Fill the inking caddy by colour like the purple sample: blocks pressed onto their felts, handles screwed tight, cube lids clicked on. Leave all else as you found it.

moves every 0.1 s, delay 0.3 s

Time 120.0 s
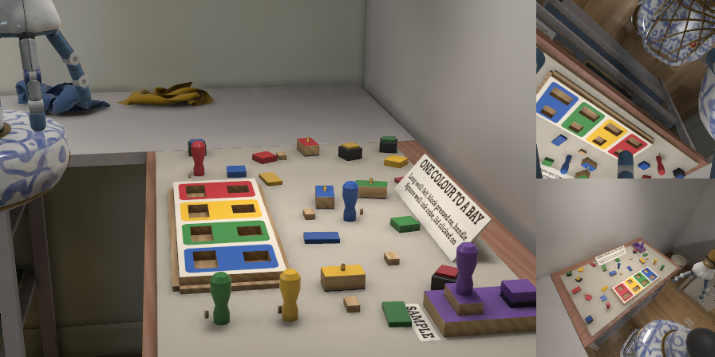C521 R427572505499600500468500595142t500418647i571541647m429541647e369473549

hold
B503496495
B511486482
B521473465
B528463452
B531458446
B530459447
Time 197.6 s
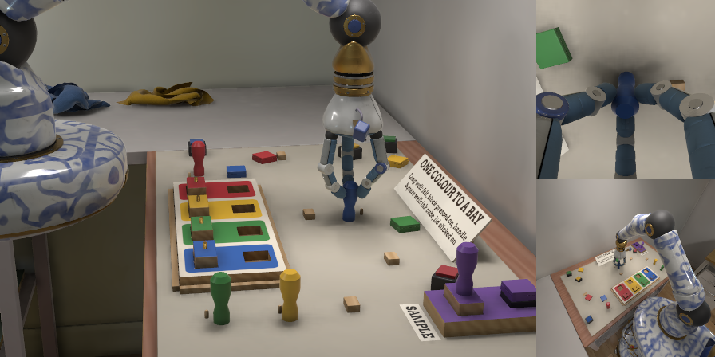C521 R532618547499600501413498549019t500482646i515509646m484509646e470502554

R500492500
R499483500
R497472498
R494465494500501500500
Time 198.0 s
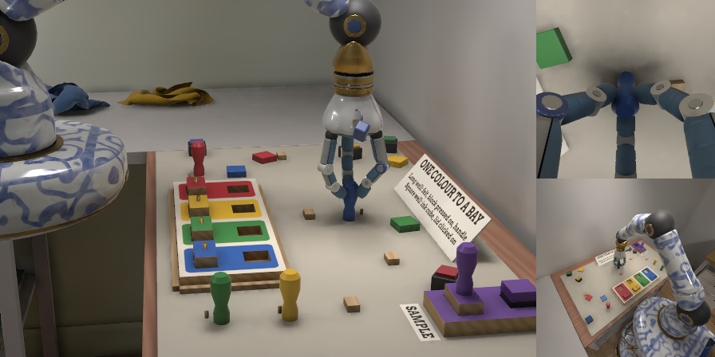C521 R532617547499600501413498549019t500482646i515509646m485509646e470502554

R481470483500503500500
R468481472500505500500
R461490466500505500500
R460493465500505501500
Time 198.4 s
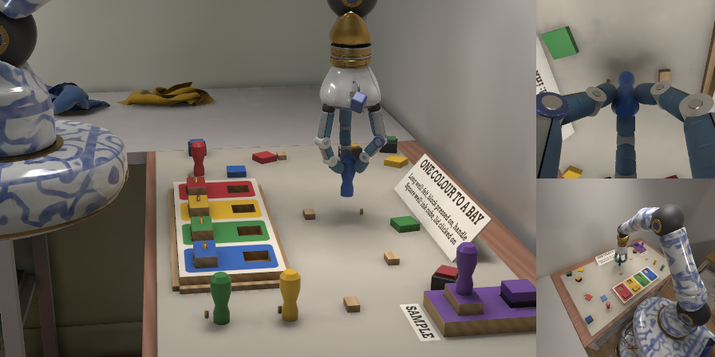C521 R530605545499600501413499550019t500482646i515509646m485509646e465496553

R459495465500505501500
R459497465500506501500
R459498465500506501500
R460499464500505501500e477489482
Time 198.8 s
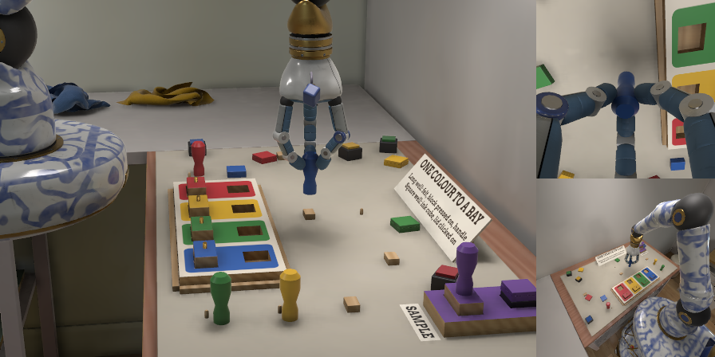C521 R514601532500600501417499556019t500482646i515509646m485509646e454486547

R460500464500505501500e477490481
R460501465499505501500e479492482
R463503469499505501500e482494483
R468506472500504501500e486497484
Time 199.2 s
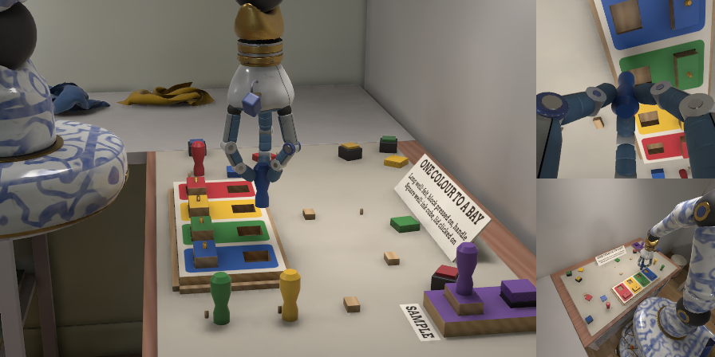C521 R496600517500600502422499563019t500482646i515509646m485509646e444480541

R478507480500503501500e493499487
R488507489e498500491
R495505495
hold
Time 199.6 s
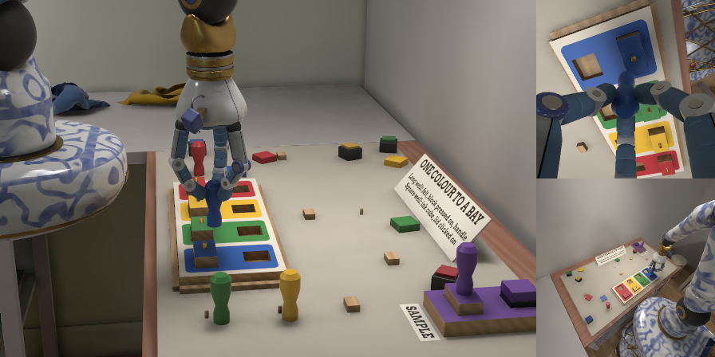C521 R481602505499600502427498568019t500482646i515509646m485509646e435478533

hold
hold
R500503500
R501507499
R501509499
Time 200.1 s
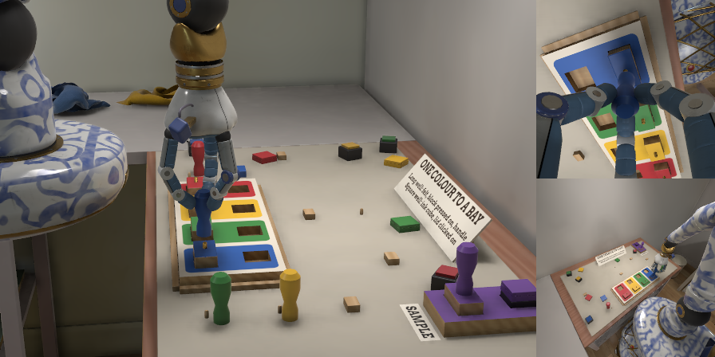C521 R479603503499600502427498569019t500482646i515509646m485509646e435478531

R500508499e502503492
R500507500e500502492
R500505500500503499500e501502494
R500503500500512499500e500500497
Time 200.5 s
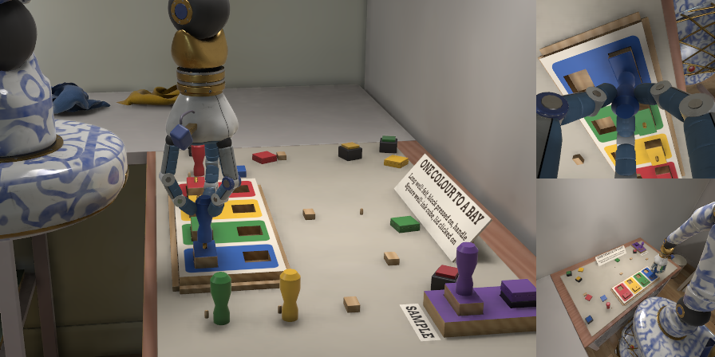C521 R479606503499600502427498569019t500482646i515509646m485509646e437479530

R499502500500524500500
R499502500500538500500t500509496i486493493m513491493
R500502500500549500500
R500502500500554500500
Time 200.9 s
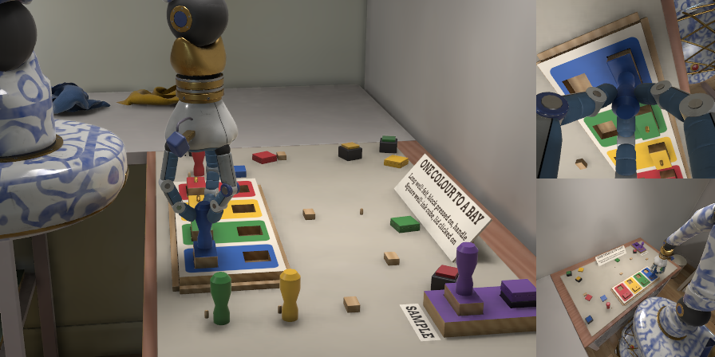C521 R479608503500600502432499574019t500483646i515509646m485509646e437479527

R500502500501554500500
R500502500501554500500
R500502501500554501500
R500502501500554501500
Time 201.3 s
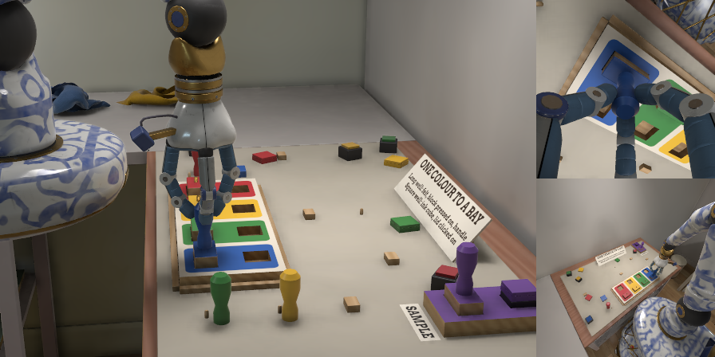C521 R479608503500600501490499600019t500483646i515509646m485509646e438479530

R501502500501555500500
R500502500501555500500e509503512
R500502501501555500500
R501502501500554500500
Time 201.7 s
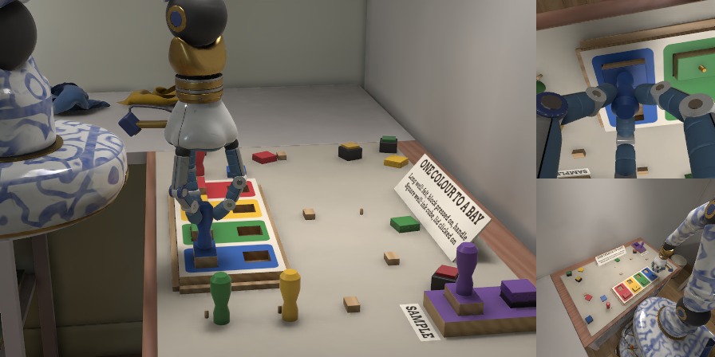C521 R479608503499600501563500577019t500483646i515509646m484509646e440480533

R500502500500554501500
R501502501501554501500
R501502501501554500500
R500502500500554500500
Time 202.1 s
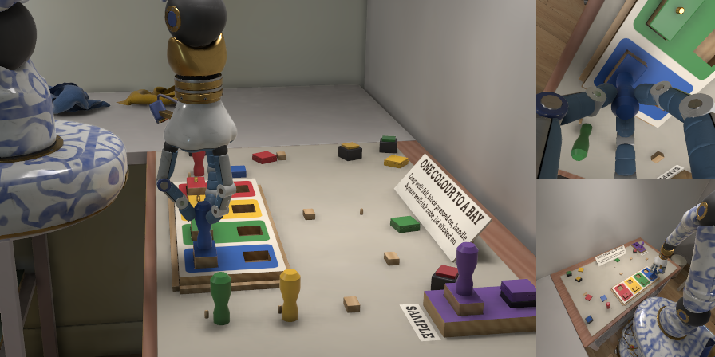C521 R479608503500600501600500509019t500483646i514509646m484509646e443480538

R500502501500555500500e511506515
R501502501501554500500
R501502501501553500500
R501502500501553500500
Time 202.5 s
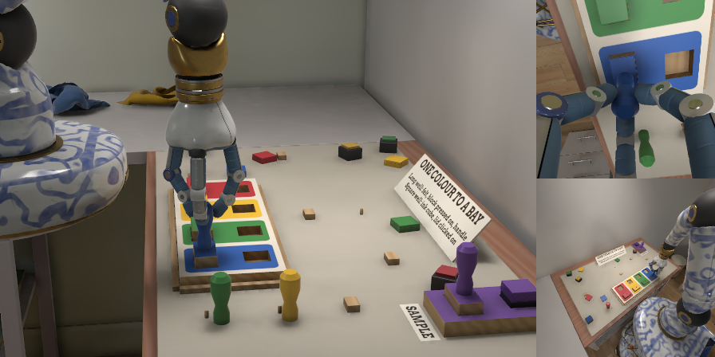C521 R479608502499600501576502436019t500483646i514509646m484509646e446482543

R500502501500554501500
R500502500500555501500e514511519
R501502501500555500500
R501502501500554500500
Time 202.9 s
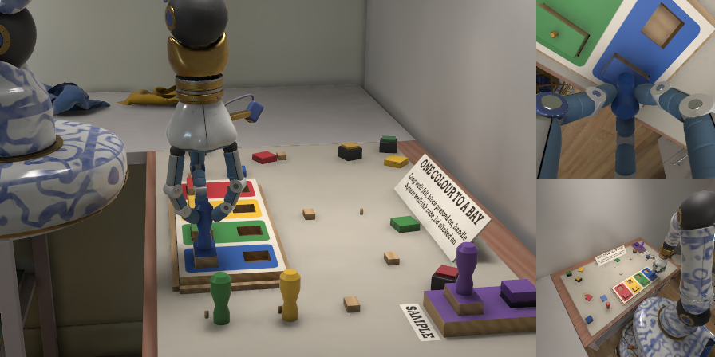C521 R479608502499600502509502400019t500483646i514509646m484509646e451484548

R500502500501554500500
R500502500501554500500
R500502501501554501500e516517519
R501502501500554501500
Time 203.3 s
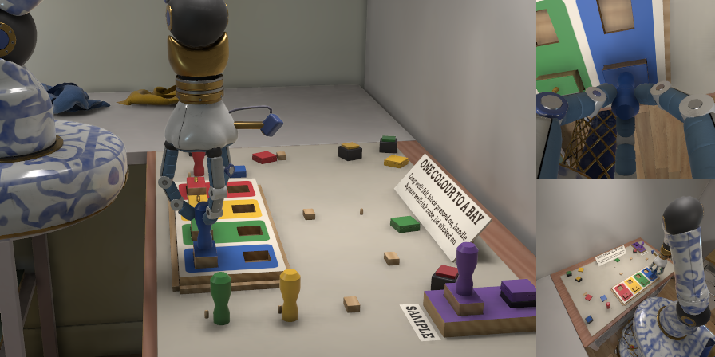C521 R479608502499600501435500424019t500483646i514509646m484509646e456488556

R501502501500554501500
R500502500500555501500
R500502500501553501500
R501502501500545500500
